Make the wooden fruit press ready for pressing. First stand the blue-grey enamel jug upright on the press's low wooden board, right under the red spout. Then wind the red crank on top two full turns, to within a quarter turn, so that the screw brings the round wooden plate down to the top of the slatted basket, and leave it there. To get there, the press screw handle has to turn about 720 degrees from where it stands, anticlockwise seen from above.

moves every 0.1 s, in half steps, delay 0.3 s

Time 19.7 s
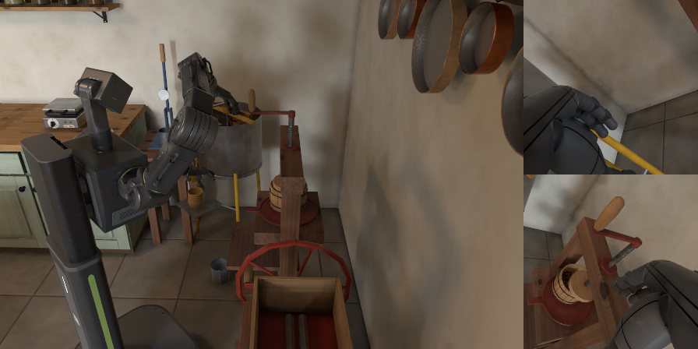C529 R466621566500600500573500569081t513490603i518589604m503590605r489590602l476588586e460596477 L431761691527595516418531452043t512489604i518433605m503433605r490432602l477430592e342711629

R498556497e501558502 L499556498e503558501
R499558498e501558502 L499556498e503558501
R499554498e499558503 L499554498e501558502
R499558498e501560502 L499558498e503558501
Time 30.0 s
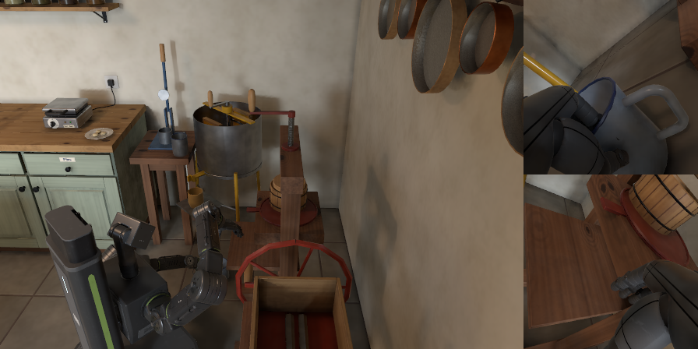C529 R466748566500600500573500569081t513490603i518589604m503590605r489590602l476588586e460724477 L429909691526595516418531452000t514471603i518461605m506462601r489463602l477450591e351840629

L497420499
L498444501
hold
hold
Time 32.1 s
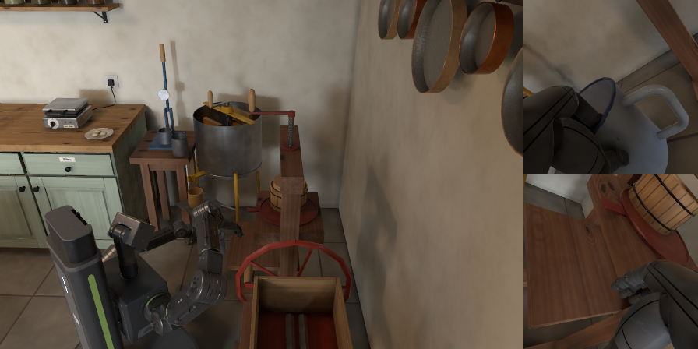C529 R466748566500600500573501569081t513490603i518589604m503590605r489590602l476588586e460724477 L429846679527596512413529459000t514471603i518461605m504463602r490463602l477450591e329828638

L498348462498510501500e518434538
L497350460498510501500e511414542
L497352460498510501500e505394544
L498356457497510499500e500386539
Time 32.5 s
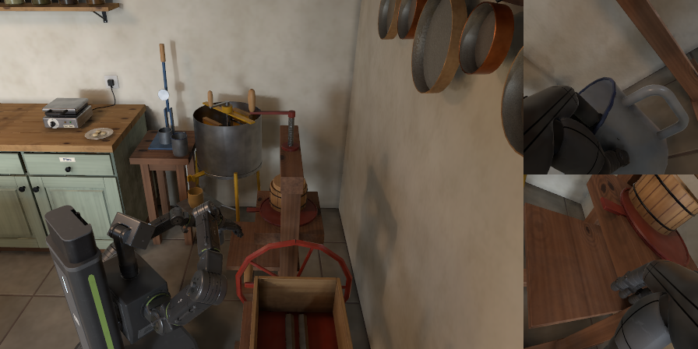C529 R466748566500600500573501569081t513490603i518589604m503590605r489590602l476588586e460724477 L428824673527596510411528463000t514471603i518461605m504463602r490463602l477450591e330821643

L501364451497510499500e503388533
L503372442497510499500t503463477m500507495r501504498e508394525
L508382432498512501500e514396520
L514390422498512501500e518400515
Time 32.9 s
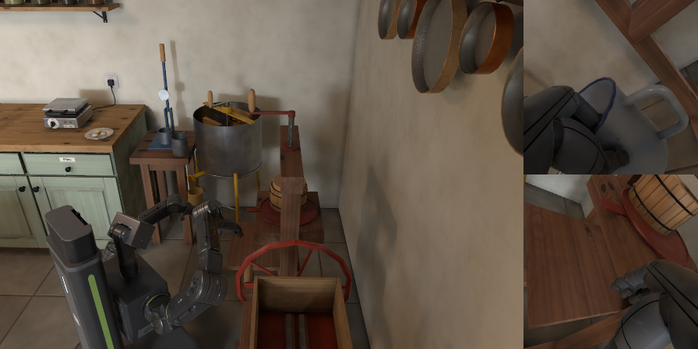C529 R466748566500600500573501569081t513490603i518589604m503590605r489590602l476588586e460724477 L428802667526596508409528468000t514471603i518461605m504463602r490463602l477450591e332807649

Re501500502 L519402407498514501500e522402510
L524412395498516501500e526406505
L530426382498518501500e529408501
L535440375497518502500e533406497
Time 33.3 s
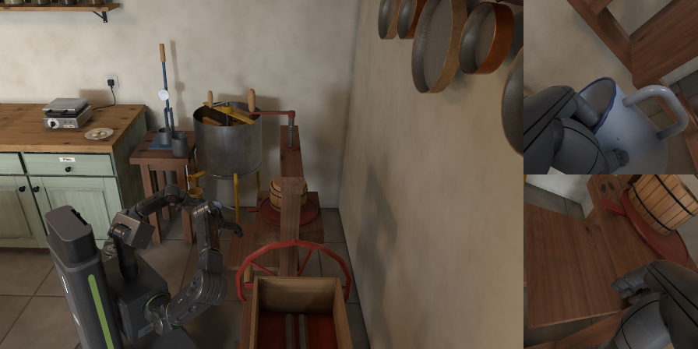C529 R466748566500600500573501569081t513490603i518589604m503590605r489590602l476588586e460724477 L430785657526596506408527473000t514471603i518461605m504463602r489463602l477450591e333791653

L539450370496518500500e539404491
L543460372496518500500e547414489
L551470379497516502500e562426486
L561480387498514501500e571434483
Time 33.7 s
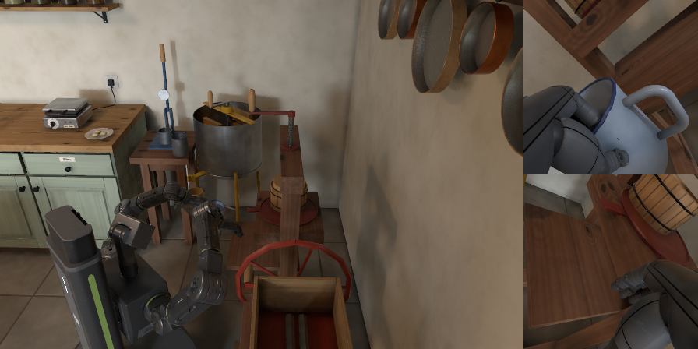C529 R466748566500600500573501569081t513490603i518589604m503590605r489590602l476588586e460724477 L434774640525597502405525481000t514471603i518461605m504463602r489463602l477450591e338777653

L579496402e587448481
L592510420e594460479
L598518442
L597520459
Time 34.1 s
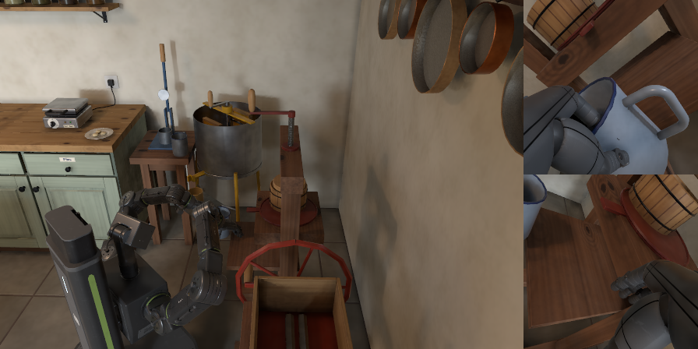C529 R466748566500600500573501569081t513490603i518589604m503590605r489590602l476588586e460724477 L442770621524597499404524488000t514471603i518461605m504463602r489463602l477450591e346764651

L590516475
L582512486
L570512493
L559512497
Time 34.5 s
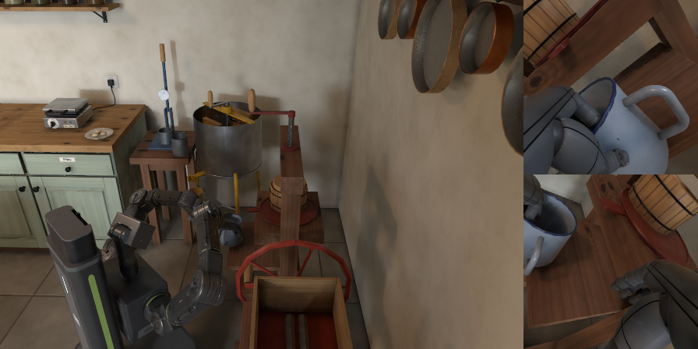C529 R466748566500600500573500569081t513490603i518589604m503590605r489590602l476588586e460724477 L456772612524597498403523489000t514471603i518461605m504463602r489463602l477450591e360759648

L544510499
L528510500
hold
hold
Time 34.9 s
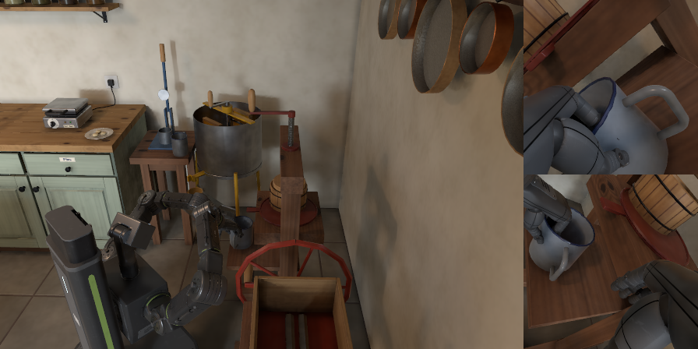C529 R466748566500600500573500569081t513490603i518589604m503590605r489590602l476588586e460724477 L467774611524597498403523489000t514471603i518461605m504463602r489463602l477450591e370759645

hold
hold
hold
L500498500t503463478i495526482r501503499
hold
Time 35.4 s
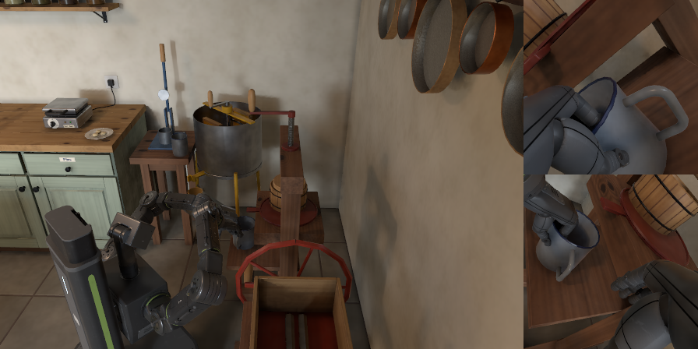C529 R466748566500600500573500569081t513490603i518589604m503590605r489590602l476588586e460724477 L470775611524597499404524489000t514471603i518461605m504463601r489463602l477450591e373760644

hold
L497498499
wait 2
L500498500
hold
Lt501473487i496519489m500505497r501502499
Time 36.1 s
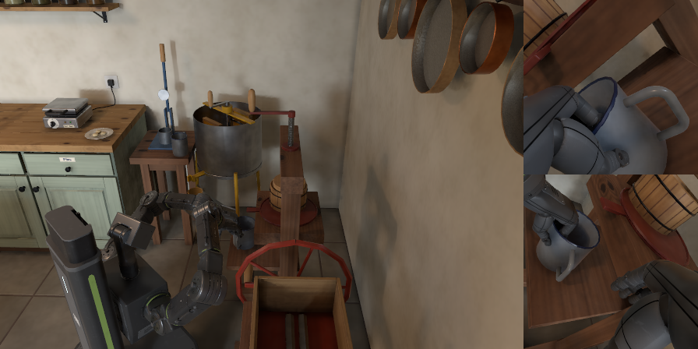C529 R466748566500600500573500569081t513490603i518589604m503590605r489590602l476588586e460724477 L470775611524597499404524489000t513471603i518461604m504463602r490463602l477450591e373760644

Lt500491497i499506497m500502499r500501500
Lt500501500i500499500m500499500r500499500l500499500
Lt500501500m499499500r500498500l500498500
Lt500501500i500499501m500498500r500497500l500497500
Lt500501500i500498501m500497500r500497500l500497500
Lt500505500i500492500m499491501r500493500l500494500
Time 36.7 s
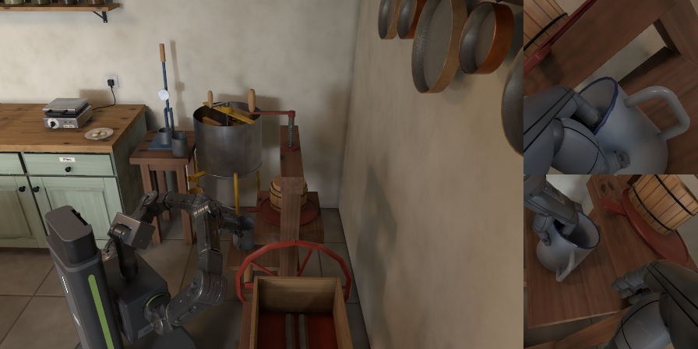C529 R466748566500600500573500569081t513490603i518589604m503590605r489590602l476588586e460724477 L470775611524597499404524489000t514473604i518460605m504462602r489462603l477450591e373760644

Lt499511500i500484500m499486502r500484501l500489501
Lt499514500i499482500m499485502r500481501l499486501
Lt499508501i499485500m500485502r500487500l501490500
Lt500502501r500492499l501497500
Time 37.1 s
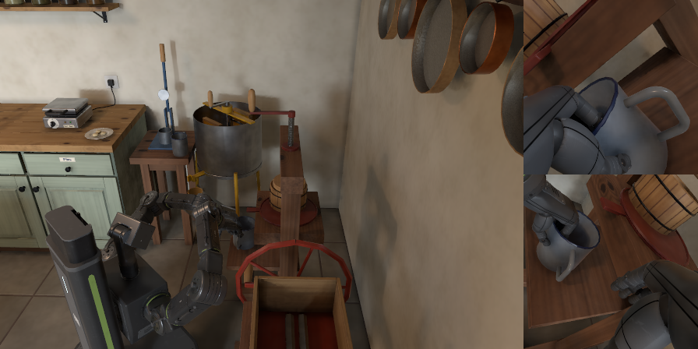C529 R466748566500600500573500569081t513490603i518589604m503590605r489590602l476588586e460724477 L470775611525597498404524489005t514475604i518457606m504458602r490458602l476446591e373760644

Lt500497501i500497500r500495499l501502500
Lt500497500
hold
L497496499m500499501
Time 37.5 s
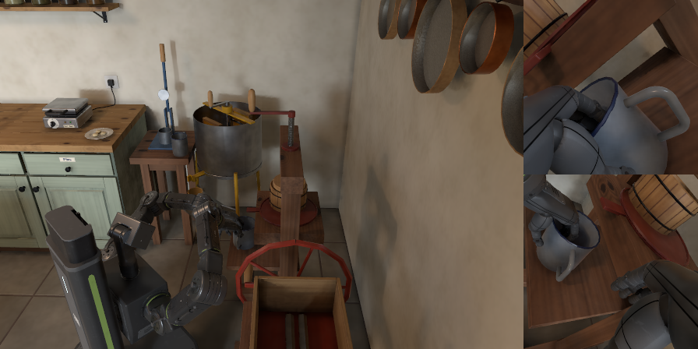C529 R466748566500600500573500569081t513490603i518589604m503590605r489590602l476588586e460724477 L470775611525597498404524489034t512487604i517438605m503440605r490441603l477433592e373760644

L495482499
L492464498t500502500i500499500m500498500r500499500l500499500
L483438499
L468420498t500503500i500497500m500498500r500498500l500497500
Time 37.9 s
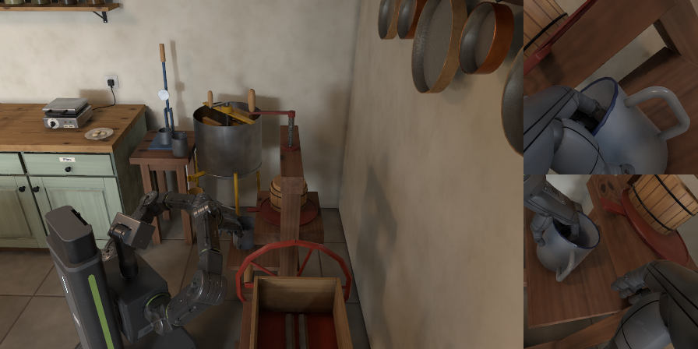C529 R466748566500600500573500569081t513490603i518589604m503590605r489590602l476588586e460724477 L470775611525597498404524489033t513484605i518438606m503438605r490437602l477435592e373760644

L440416496t500506500i500494500m500494500r500494500l500494500e456450496
L409424496t500503500i500497500m500497500r500497500l500497500e427448502
L387440506t500507500i500493500m500493500r500493500l500494500e399460511
L375456521t500502500i500498500m500498500r500498500l500498500e383472514
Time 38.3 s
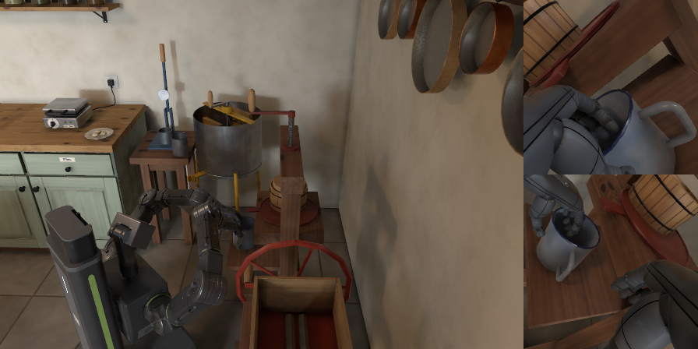C529 R466748566500600500573500569081t513490603i518589604m503590605r489590602l476588586e460724477 L467766611525597498404524489037t512486605i518436606m503436605r489435602l477433592e373757643

L374472538t500505500i500495500m500495500r500495500l501497500e377492517
L376482550t500502500i500498500m500498500r500498500l500498500e379512519
L378490561t500504500i500496500m500496500r500496500l500496499e381530519
L378494568t500503500e383540514
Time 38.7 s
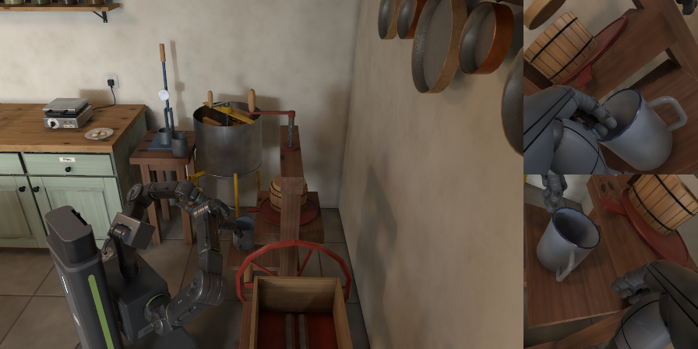C529 R466748566500600500573501569081t513490603i518589604m503590605r489590602l476588586e460724477 L451757612525597499404525489049t512491605i518430606m503430605r489429602l477428592e360750645

L375496572t500503500i500497500m500497500r500497500l500498499e378538505
L375496572t500503500m500498500r500498500l500498499e376538495
L375496572e382540489
L379498570i500499500m500499500r500498500l500497499
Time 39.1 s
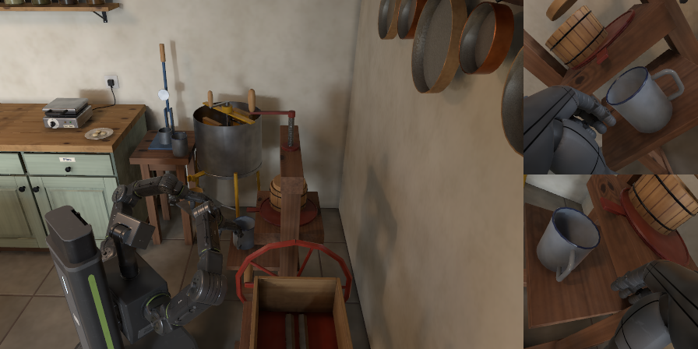C529 R466748566500600500573500569081t513490603i518589604m503590605r489590602l476588586e460724477 L433755622525597499404525489056t512495605i518426606m503426605r489426602l477424591e341753647

L392498562m500499500
L413498549
L443498534
hold
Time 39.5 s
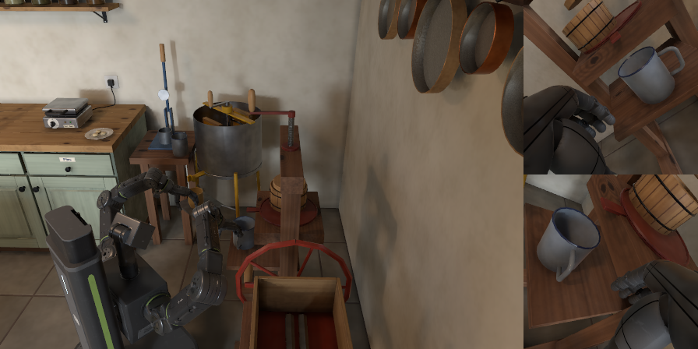C529 R466748566500600500573500569081t513490603i518589604m503590605r489590602l476588586e460724477 L414755632526597498404525489060t512497605i518424606m503424605r489424602l477424591e323759647

hold
L496500500
hold
hold
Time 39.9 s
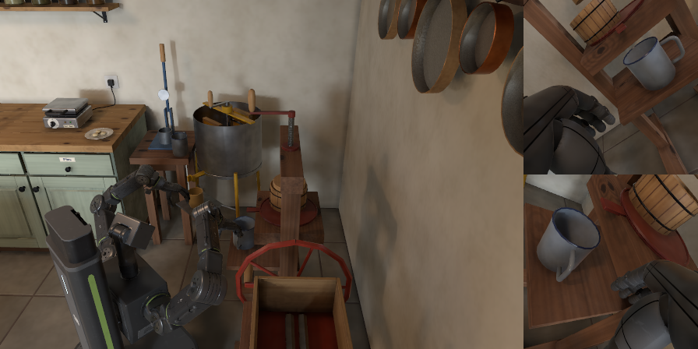C529 R466748566500600500573500569081t513490603i518589604m503590605r489590602l476588586e460724477 L406754638525597498404525489061t512497605i518424606m503424605r489423602l477423591e315764645

hold
R499494498 L499494498
R499486498e500488500 L499486498e500486500
R499476498e500476500 L499476498e500474500
R499464498e500464500 L499464498e499462498
R502454499e500454500 L499454498e500454500
R502444499e501448502 L500444500e503446501
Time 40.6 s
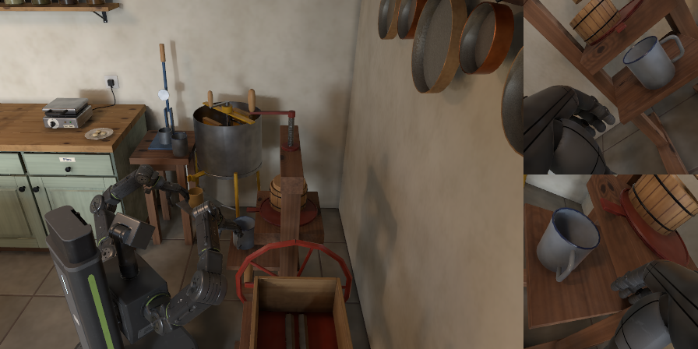C529 R466748566500600500573501569081t513490603i518589604m503590605r489590602l476588586e460724477 L405754638525597498404524489061t512497605i518424606m503424605r489423602l477423591e314764645

R499434498e499442503 L500432500e505440501
R499432498e499440503 L500432500e505438501
R499434498e499440503 L499432498e503438501
R499438498e500440500 L499438498e502440499
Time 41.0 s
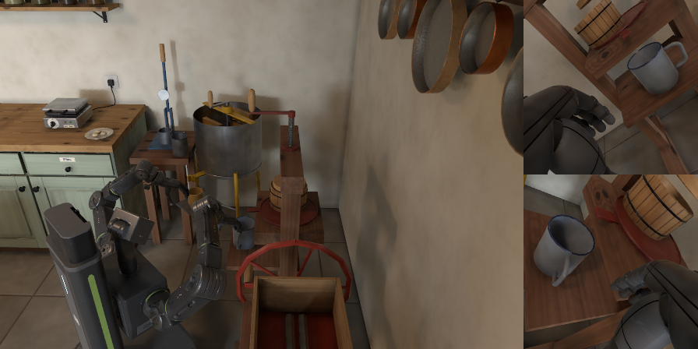C529 R466742566500600500573500569081t513490603i518589604m503590605r489590602l476588586e460718477 L405748638525597498404524489061t512497605i518424606m503424605r489423602l477423591e314758645

R499440498e500440500 L501438497e500440500
R499440498e500440500 L501440497e500440500
R499438498e500440500 L501438497e500440500
R499440498e500440500 L499440498e500440500
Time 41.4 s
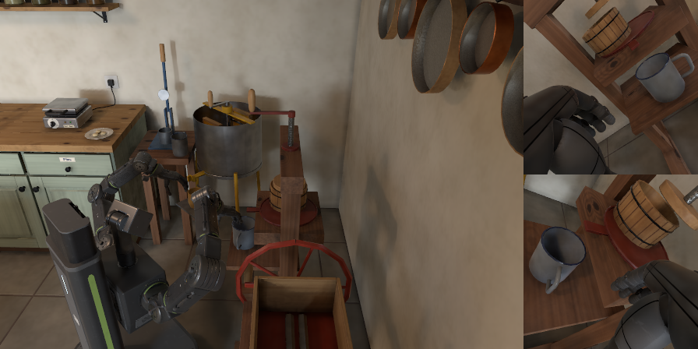C529 R466732566500600500573501569081t513490603i518589604m503590605r489590602l476588586e460709478 L405738638525597498404524489061t512497605i518424606m503424605r489423602l477423591e315748645

R499440498e501440502 L499438498e500440500
R499438498e501440502 L499438498e500440500
R501438497e501440502 L499438498e500440500
R501440497e500440500 L499440498e500440500
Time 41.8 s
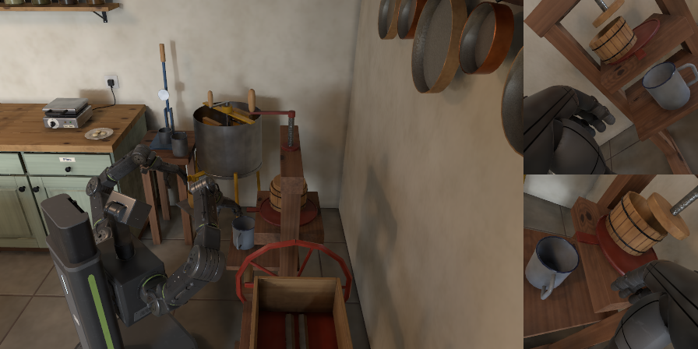C529 R466722566500600500573500569081t513490603i518589604m503590605r489590602l476588586e459699478 L405729638525597498404524489061t512497605i518424606m503424605r489423602l477423591e315739645

R499440498e500440500 L499438498e500440500
R499440498e500440500 L499440498e500440500
R499438498e501440502 L499438498e503440501
R499440498e501440502 L499440498e500440500
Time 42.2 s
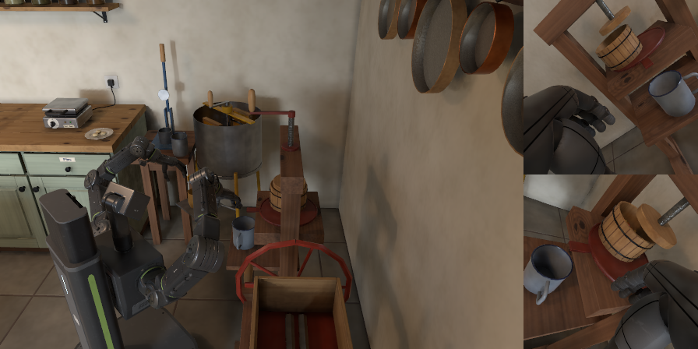C529 R466713566500600500573501569081t513490603i518589604m503590605r489590602l476588586e459690478 L405719638525597498404524489061t512497605i518424606m503424605r489423602l477423591e315730645

R499440498e501440502 L499438498e501440502
R499438498e500440500 L499438498e500440500
R499440498e500440500 L499440498e500440500
R501440497e500440500 L501442497e500440500
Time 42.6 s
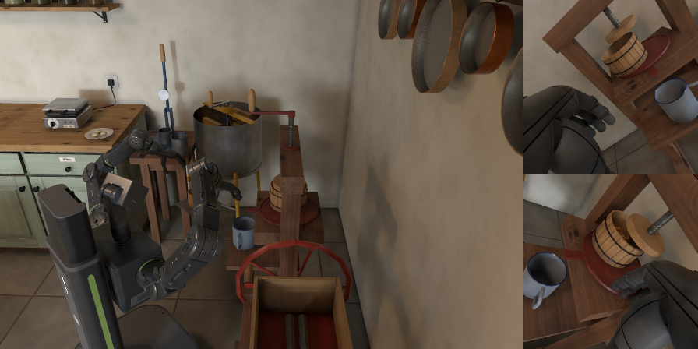C529 R466704566500600500573500569081t513490603i518589604m503590605r489590602l476588586e459681478 L405710638525597498404524489061t512497605i518424606m503424605r489423602l477423591e315721645

R501440497e500440500 L501440497e500440500
R501440497e501440502 L501440497e500440500
R499440498e501440502 L499438498e500440500
R499438498e501440502 L499438498e501440502
